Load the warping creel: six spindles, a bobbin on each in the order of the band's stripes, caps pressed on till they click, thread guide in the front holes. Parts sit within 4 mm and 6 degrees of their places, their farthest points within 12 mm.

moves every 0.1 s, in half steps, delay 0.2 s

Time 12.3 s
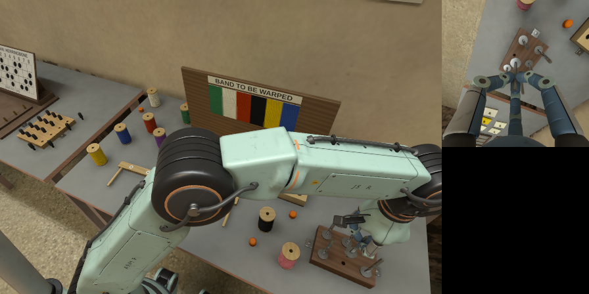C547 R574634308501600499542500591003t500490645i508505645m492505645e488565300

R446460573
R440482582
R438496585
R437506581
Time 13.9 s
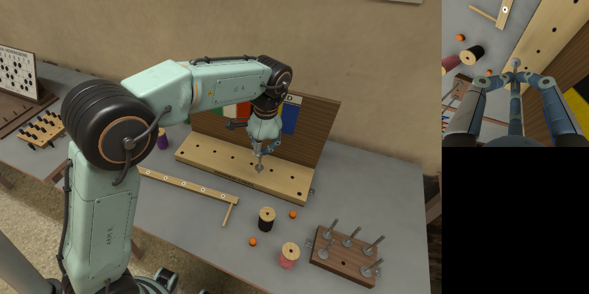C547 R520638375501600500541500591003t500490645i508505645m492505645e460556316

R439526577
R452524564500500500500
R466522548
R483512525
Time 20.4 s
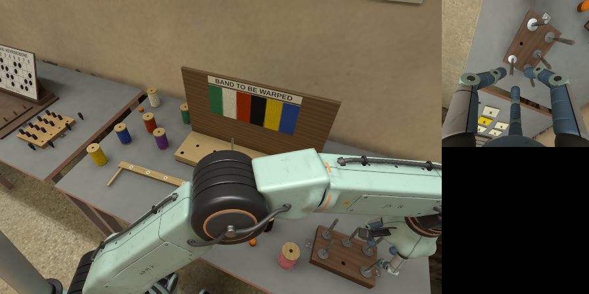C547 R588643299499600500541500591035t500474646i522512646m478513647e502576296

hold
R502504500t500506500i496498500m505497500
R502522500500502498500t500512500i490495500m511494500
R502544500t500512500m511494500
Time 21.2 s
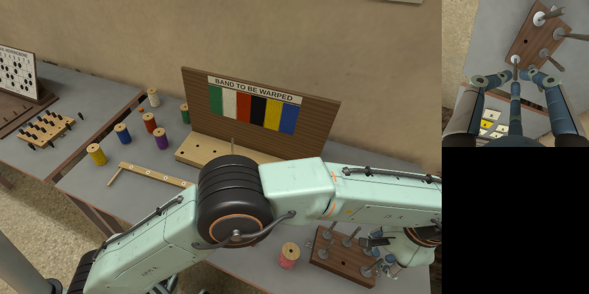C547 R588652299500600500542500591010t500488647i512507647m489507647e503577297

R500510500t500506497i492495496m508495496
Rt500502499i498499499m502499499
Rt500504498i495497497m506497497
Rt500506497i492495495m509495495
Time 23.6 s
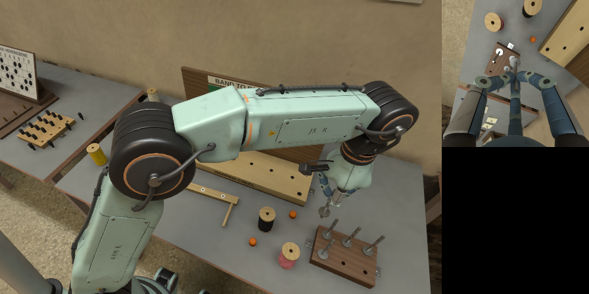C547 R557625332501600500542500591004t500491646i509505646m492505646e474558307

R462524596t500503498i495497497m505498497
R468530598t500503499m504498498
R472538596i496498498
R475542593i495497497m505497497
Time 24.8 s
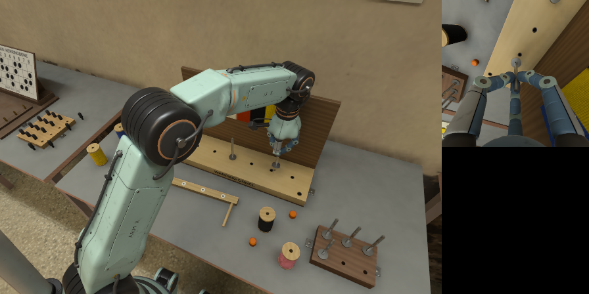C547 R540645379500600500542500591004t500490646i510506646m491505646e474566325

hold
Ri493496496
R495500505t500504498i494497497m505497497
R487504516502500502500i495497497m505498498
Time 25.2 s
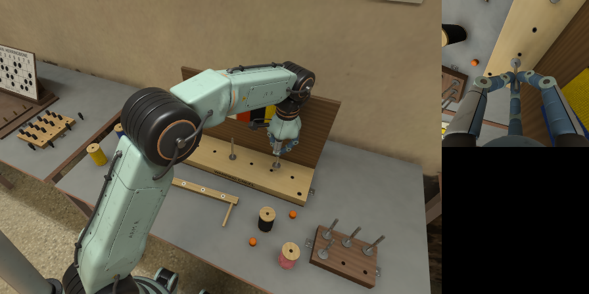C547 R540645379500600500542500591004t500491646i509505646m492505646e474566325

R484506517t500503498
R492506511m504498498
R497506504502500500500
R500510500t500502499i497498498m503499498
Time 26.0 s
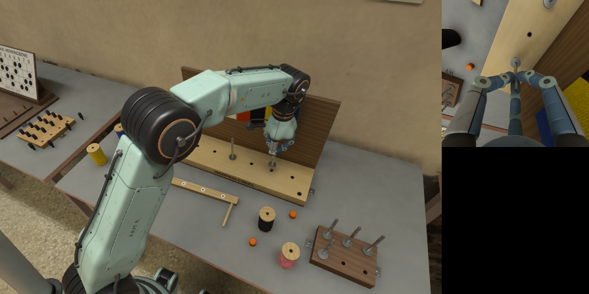C547 R537648382499600502542499591004t500490646i510505646m491505646e474566326

R500506500i495497498m505498498
Ri494497497m505497498
Rt500505498i492496496m507497497
Rt500506498i491495495m508496496
hold
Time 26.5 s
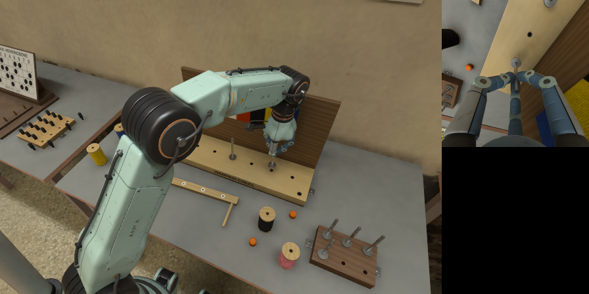C547 R537649382499600502542499591003t500491646i509506646m492505646e474567326

R500510500t500509495i487492492m513493492
R500520500t500513492i482489487m518490487
R500530500i482489487
R500536500i481489487m518491488
R500536500t500510495i479492487m519494489
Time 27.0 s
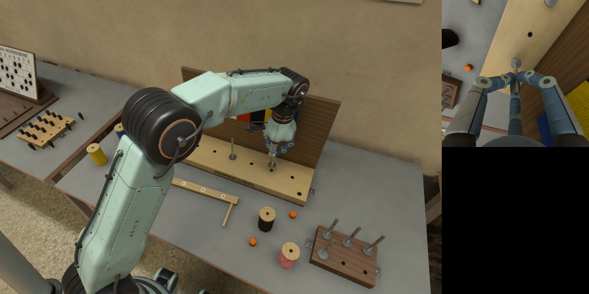C547 R537651382500600502542498591000t500494644i510503645m492502645e475567326

R500522500t500509495i484493490m516492489
R498510500t500498504i500501503m500500503
Ri499500502m501500502
Rt500500502i498500501m503499501
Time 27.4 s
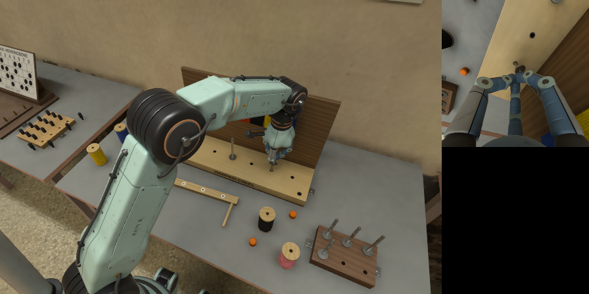C547 R537657382499600502542499591000t500494645i509504646m492504647e475568327

R500500500t500498500i499500499m501500499
R502502502t500486499i510507499m489507498
R501504504502500498500i511507499m488507498
R503508507507500495500t500487500m489506500
R504510509509500494500
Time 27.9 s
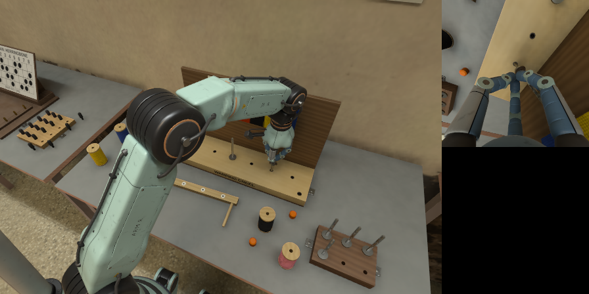C547 R537657382499600502542499591011t500487646i512506646m488506646e475568327

R506512511509500494500
R507516514511500494500
R507516514511500494500
R506514511507500495500
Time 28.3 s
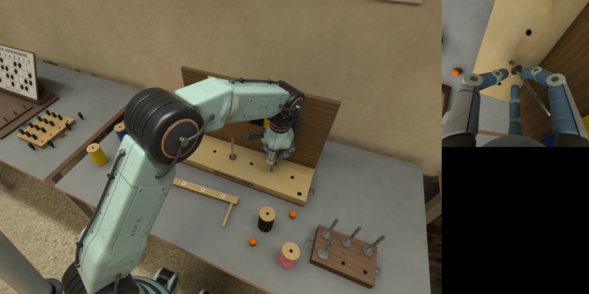C547 R539660385504599510542490590029t500478646i520511646m480511647e475567327

R504508511505500497500
R502506509
R502504502
R502502500
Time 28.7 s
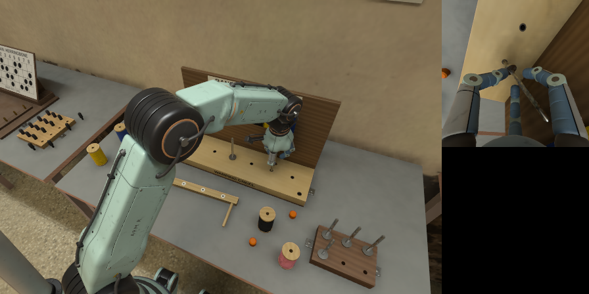C547 R540662387506599514542485590029t500478646i520511646m480511647e475568327

hold
hold
Rt500502500i498499500m503499500
Rt500510500i491495500m505498500
hold
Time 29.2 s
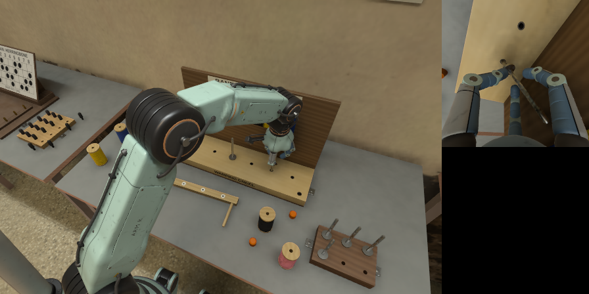C547 R540662387506599514542485590027t500479646i519511646m481511647e475568327

Rt500505500i495498500m505497500
Rt500503500i496498500m505497500
Rt500501500i499500500m501499500
Rt500504498i495497497m505497497
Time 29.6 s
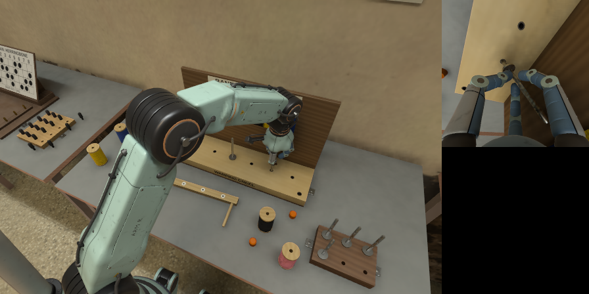C547 R540662387506599514542485590013t500486647i512507647m486508647e475568327

Rt500506497i493496496m506497496
hold
Rt500505498i494497497m504498498
hold
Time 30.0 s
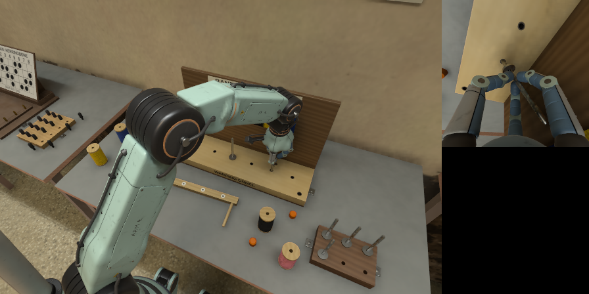C547 R540662387506599513542485590006t500489645i509505645m490506645e475568327

Ri494497497m505497497
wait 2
R498498498498500502500t500505498i494496497
R497496495495500503500
R495494493495500503500
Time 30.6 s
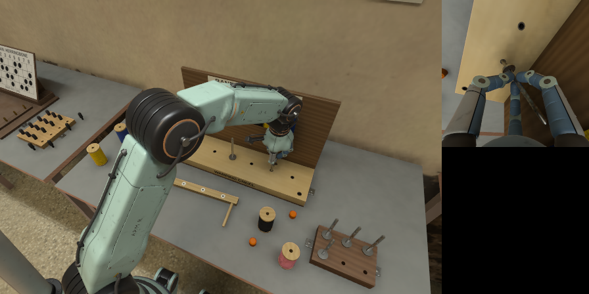C547 R540662387506599513542486590006t500490645i509505645m490506645e475568327

R494494489493500503500
R493494486491500502500t500502499i494498497m505498498
R493496486491500504500t500501500
R495498487493500505500i495499498
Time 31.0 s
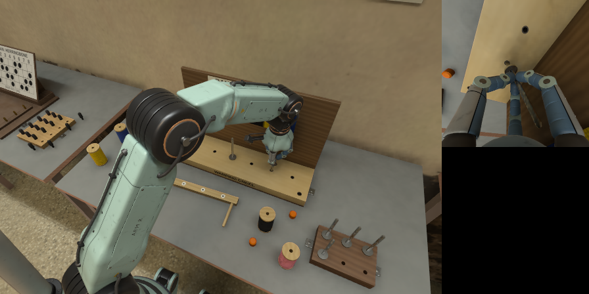C547 R538661384503600507542492590004t500491645i509504645m489506645e475568327

R494500489493500503500
R496500491496500501500t500500499i496500498m504499498
R497500495496500501500t500499500i496500499m503500499
R498500498i497501499
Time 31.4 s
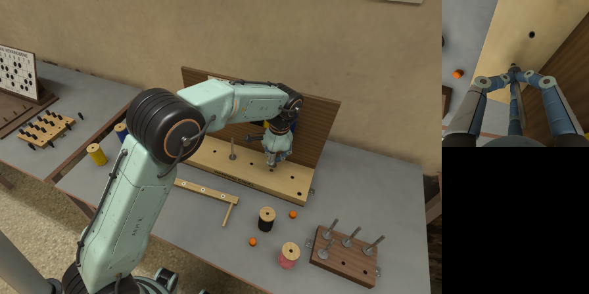C547 R537661382502600503542496591004t500491645i509504645m490506645e475568327

Rt500501500i497499499m502499499
Rt500500501i498499499m501500499
hold
R500502500
R500510498t500500499
R500520498
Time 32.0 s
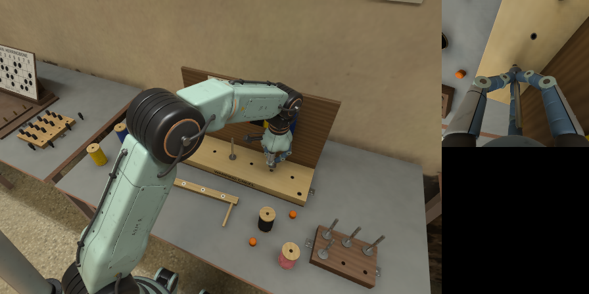C547 R537661382501600502542497591005t500490646i509504645m489506645e475568328

R500526498
R500526500
R500524500t500502499i496498498m504498499
R500524500t500503499i495498498m505497498
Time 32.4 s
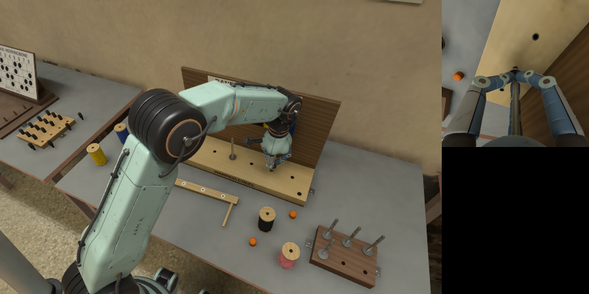C547 R537665382501600502542498591005t500490645i509504645m489506645e476569329

R500524500t500504499i494497497m507496497
R502522500t500504498i493497496m507495496
Rt500505498
Rt500504498
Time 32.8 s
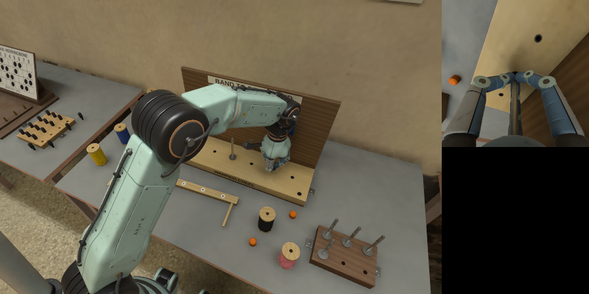C547 R537669382501600502542497591003t500491645i508504644m490506645e477570329

R500506500
hold
R500508500
R500514500
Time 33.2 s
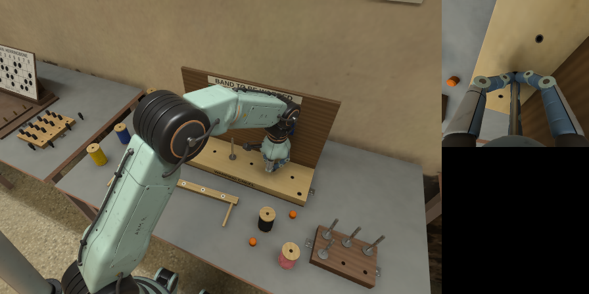C547 R537669382501600502542497591003t500491644i508504644m490506644e477570329

R500520500
R502522500
R502520500
hold
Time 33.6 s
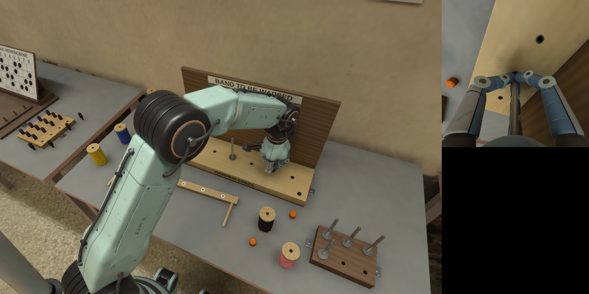C547 R537671382501600502542497591003t500491644i508504644m490506644e478571330

R500514500
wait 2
R500502500t500502499i496498498m504497498
R500488500t500499500i499500500m501500500
R502454500t500498500i502501500m498501500
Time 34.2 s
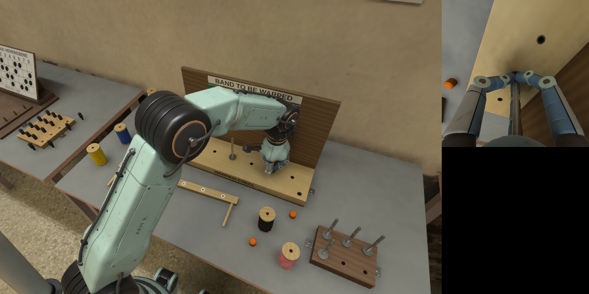C547 R537671382501600502542497591003t500492644i508504644m490506644e478571330

R502418500t500496500i504502500m497502500
R500402500t500488500i511507500m490506500
R503402496t500485501i512508501m490506501
R514412482t500489502i510506502
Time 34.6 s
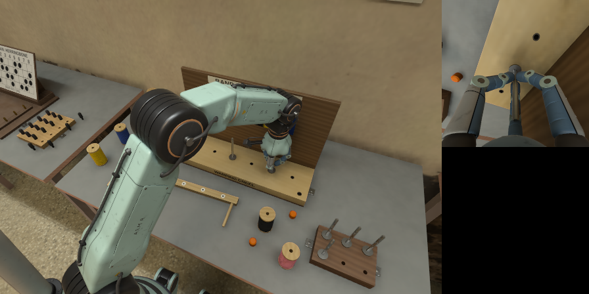C547 R537659382501600502542497591009t500488644i510505645m488507645e474567327

R528426465m496502502
R544450444500502502500t500498501m498501501
R558470428500504502500
R565486421500506500500i501501500
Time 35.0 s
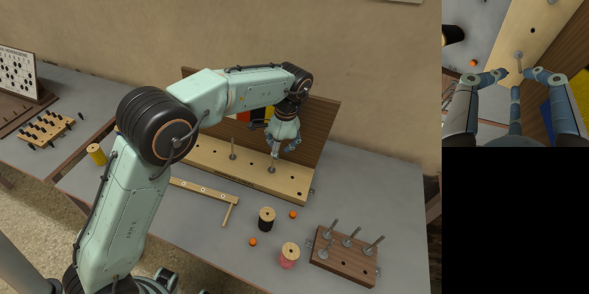C547 R541642376501600502542497591033t500475646i521512646m478512646e474564322

R567494422498510500500
R567500422498512500500
R567506424498512500500
R567508424498510500500
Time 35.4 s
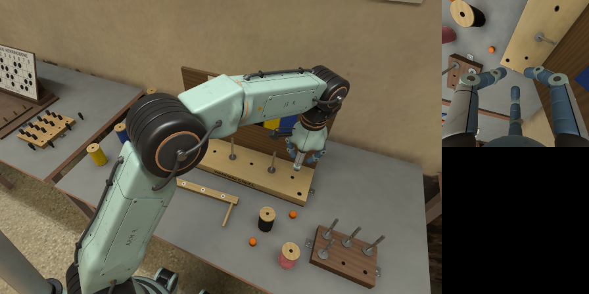C547 R555639359501600502548498588035t500474646i522513646m478513646e480566317

R569510424498510500500
R571510423498512500500
R569512424498512500500
R567512424500510500500
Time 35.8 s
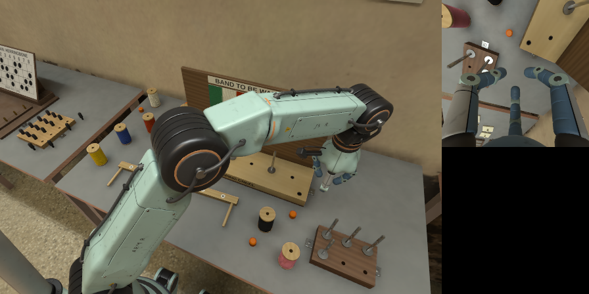C547 R572640341500600501556499583035t500474646i522513646m478513646e490570312

R565510421500510500500
R565508421498510500500
R560506425498510500500
R550506435
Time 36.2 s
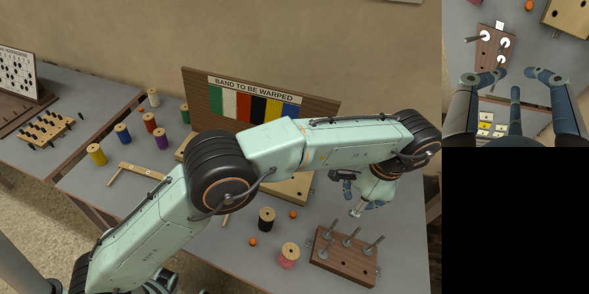C547 R586642324500600501562500578035t500474646i522513646m478513646e501579306

R537504448
R520502471
hold
hold
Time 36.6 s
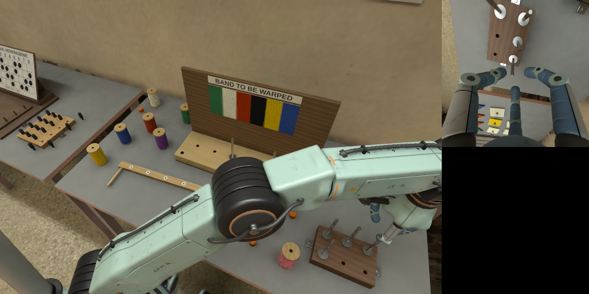C547 R594643313500600500564500577035t500474646i522513646m478513646e509586301

hold
R500524502t500506500i495497500m505497500
R502546502t500512500i490494500m510494500
R502552502t500512500i490494500m510494500
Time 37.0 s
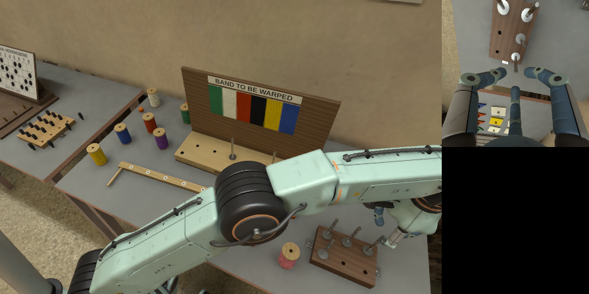C547 R594645313500600500564500577034t500475646i522512646m479512646e508586301

R500546502498500500500t500510500i490494500m510494500
R498536502t500503499i495497498m505497498
R500524500t500503500i496498500m504498500
Rt500504498i495497497m505497497
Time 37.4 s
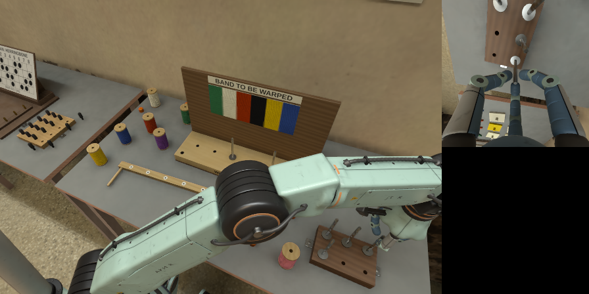C547 R594654313500600499564500577010t500488647i512507647m489506647e509586302

Rt500502501i499500501m501500501
R498500500t500503499i496498498m504498498
Rt500506497i491495495m509495495
Rt500507495i490494493m511493493
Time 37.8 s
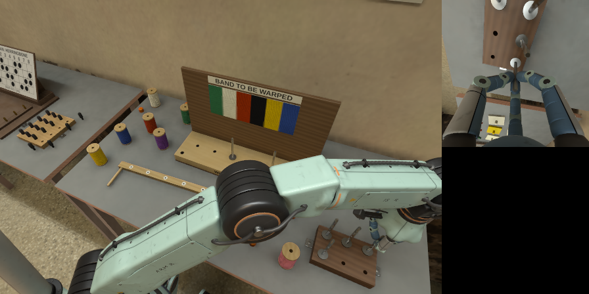C547 R594656313500600499564500577006t500489647i509506646m491506646e509586302

Rt500505496i493495495m508495495
Rt500504497i494496496m506496496
Rt500507497i492496496m509495495
Rt500509495i489495493m511494493
